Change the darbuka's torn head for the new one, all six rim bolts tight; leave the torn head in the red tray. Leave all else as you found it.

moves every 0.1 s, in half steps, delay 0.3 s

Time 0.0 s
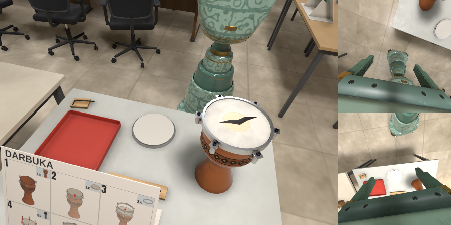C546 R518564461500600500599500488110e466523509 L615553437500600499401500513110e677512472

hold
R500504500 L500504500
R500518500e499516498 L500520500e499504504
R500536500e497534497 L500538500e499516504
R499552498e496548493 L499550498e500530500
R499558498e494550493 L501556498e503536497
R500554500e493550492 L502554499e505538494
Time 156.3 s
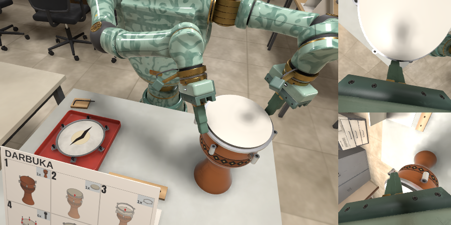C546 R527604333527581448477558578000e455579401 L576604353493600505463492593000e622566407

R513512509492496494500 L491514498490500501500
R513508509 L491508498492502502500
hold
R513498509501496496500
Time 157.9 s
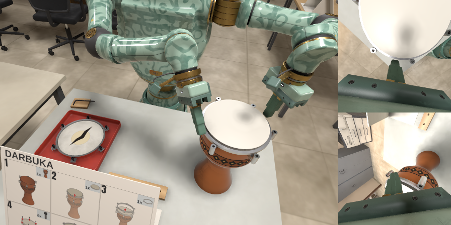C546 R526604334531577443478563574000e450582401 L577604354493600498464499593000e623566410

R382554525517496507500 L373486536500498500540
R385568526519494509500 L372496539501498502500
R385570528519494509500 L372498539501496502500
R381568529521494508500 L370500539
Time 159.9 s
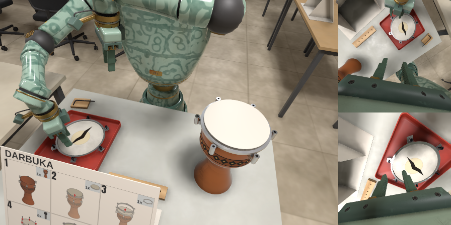C546 R416658361514599502453505588040e386602429 L455596389491599495455500589040e530547377

R459522508 L494634502497498505500
R478510504 L501634502499496504500
L501636502
L500636500499498502500
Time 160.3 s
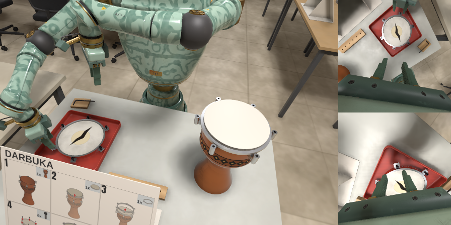C546 R397669366513599507451500587040e383605433 L442617393490599494453500588040e518562379

L500634500
L502624499
L502608501
L502580499
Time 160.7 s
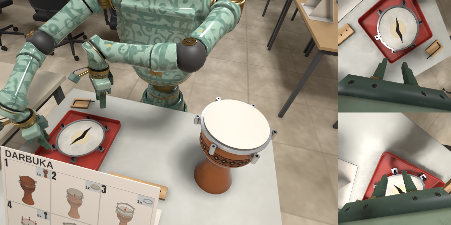C546 R394671366512599507451500587040e383605433 L442645393489599494451500587040e518580380

L502554499
L502528499
hold
hold
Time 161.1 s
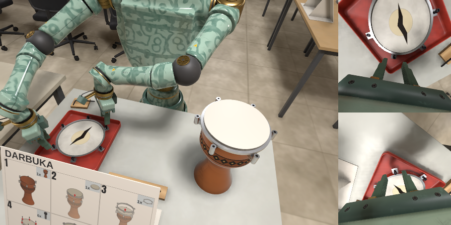C546 R395671366512599507451500587040e383605433 L442668393488599493451500587040e517595384

hold
R506514505500498500492 L498514501500498500492
R508528506500494500500 L498528499
R506536507500494500500 L498536499
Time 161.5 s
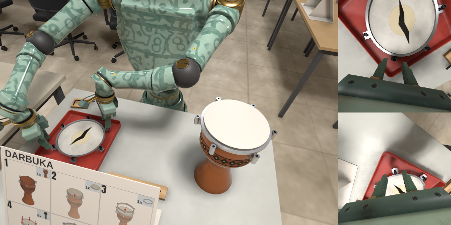C546 R395671366512599507451500587040e383605433 L442670393488599493451500587040e517596385

R503536503 L497536497499498502500
R503536503 L498536501
R501532502 L501532502
R501520502 L502518499500500500500
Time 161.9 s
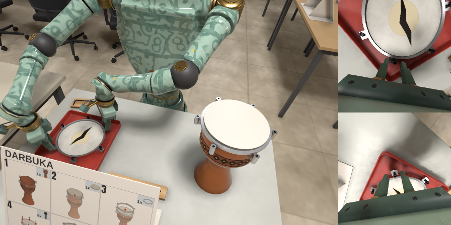C546 R396676367512599507448500586032e384607433 L442676392488599493450500587032e516599387

R500506500498498501468 L500506500500500500468
hold
R500500500500500500500 L501504502
hold
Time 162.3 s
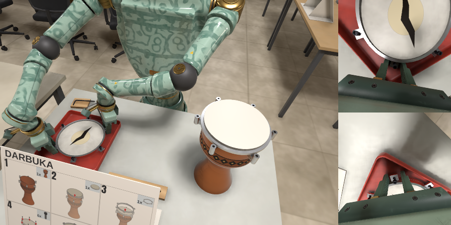C546 R396682367512599507448500586032e387610433 L441681392488599493450500586030e516603389

hold
hold
hold
hold
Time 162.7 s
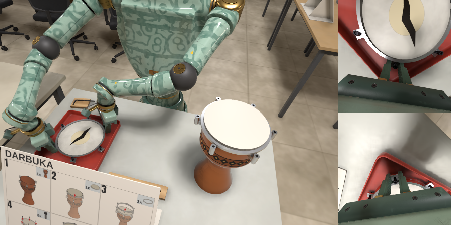C546 R396682367512599507448500585020e387610433 L441681392488599493449500586020e516603389

hold
hold
R500476500 L501482502
R502452499 L504456501500502500500
R510424499500504500500 L517426493500506500500
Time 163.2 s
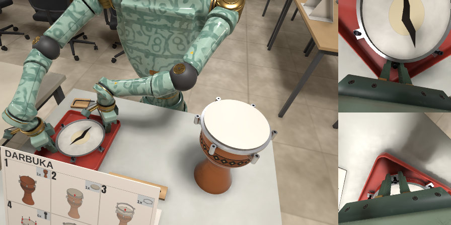C546 R396682367512599507448500585020e387610433 L441681392488599493449500586020e516603389

R521410502500508500500 L532414488502510499500
R530406502500512500500 L543410483502512499500
R537410499499512498500 L552414478502514499500
R543414498499514498500 L557416475502516499500
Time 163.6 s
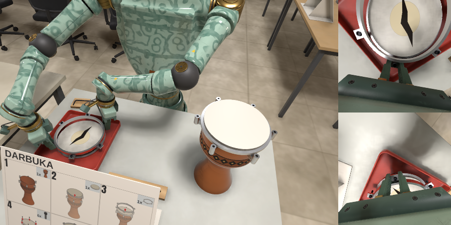C546 R397674367512599507449500586020e384607434 L443673391488599492451501587020e518598385

R548414498499514498500 L561418475502514499500
R549414498502512499500 L561420475502514499500
R549416498502512499500 L560420476502514499500
R551416497499512498500 L561420473499514498500
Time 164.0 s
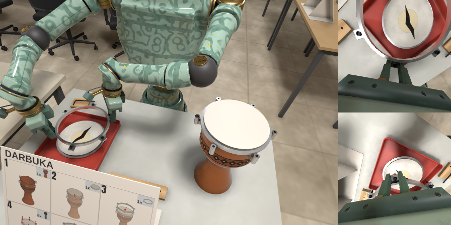C546 R404656367512599505458500591020e380600434 L452655387487599494459500591020e530587376

R550416500499514498500 L559420474499514498500
R550414500500514500500 L559420474500514500500
R552414499500512500500 L559420474502514499500
R554416498499512498500 L559420474502514499500
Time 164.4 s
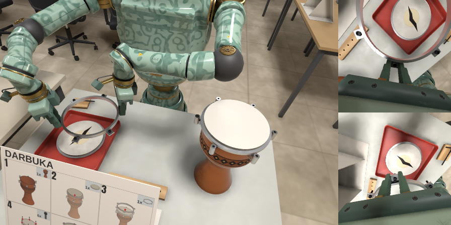C546 R415639366513599505467500595020e379592430 L465638381486599495469500595020e543576371

R552416499499512498500 L558420472499514498500
R552416501499512498500 L557420473499514498500
R554416500502512499500 L557420475500514500500
R556416500502512499500 L558422472500512500500
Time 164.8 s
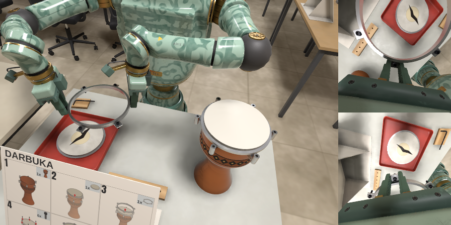C546 R427621366513599503479500598020e381579423 L479620375486599497481500598020e560563370

R560420499500512500500 L562424471500512500500
R566430499499512498500 L568432469500514500500
R574440497499512498500 L574442467500514500500
R584454494499512498500 L583456465500512500500
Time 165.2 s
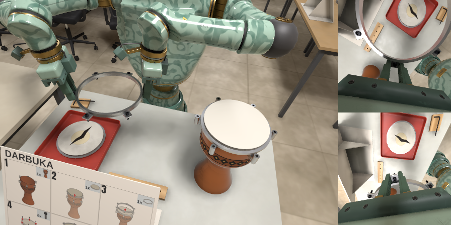C546 R436606365513599502488500599020e385569419 L489605370485599498490500599020e569557372

R591466491499512498500 L588468461499512498500
R595480490499512498500 L590482460499512498500
R595490490499512498500 L591492462500512500500
R598496492501512498500 L593498462500512500500
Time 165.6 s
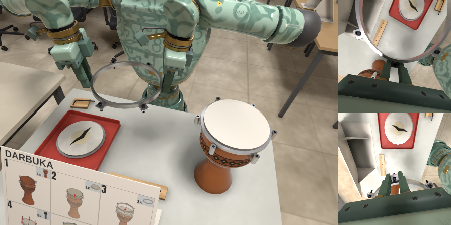C546 R451594364513599500498500600020e394558413 L505593363485599500500500600020e583553377

R598498492499512498500e575498471 L593500462500512500500
R600500491499512498500 L592500460499512498500
R598500492499510498500 L591500462499512498500
R591500489500508500500 L586500466498510499500
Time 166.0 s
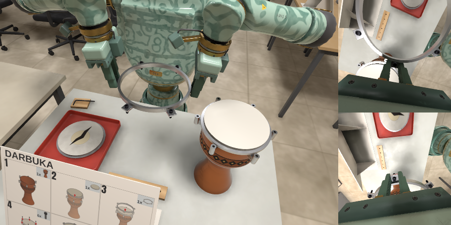C546 R470592362513599499509500600020e408554406 L524591355485599502511500599020e596555383

R583498490499504498500 L577500471498506501500
R564500491499502498500 L561498480
R544500493 L542498487
R522498496 L521498494499498498500
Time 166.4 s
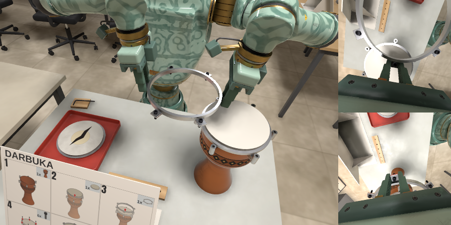C546 R490592359513599498518500598020e425552401 L543591348486599503520500598020e605558389

R506498500
hold
hold
hold
